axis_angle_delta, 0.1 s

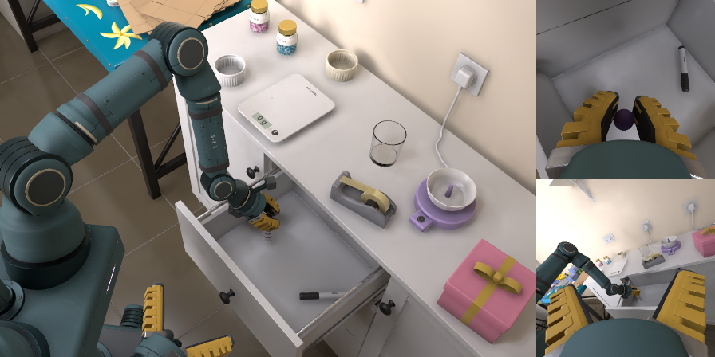R 405 -59 549, 41 91 -7, 86 -41 -32, 87. L 480 391 121, 66 6 -75, 9 -100 0, 20. Camera 538 -372 1310, -6 60 -80, 99 11 1

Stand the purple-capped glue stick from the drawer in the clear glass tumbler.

right position: 0.0 0.0 0.0
left position: 0.6 -0.3 5.0; rotation: -0.07 -1.00 0.06 0.1; gripper: 1.2
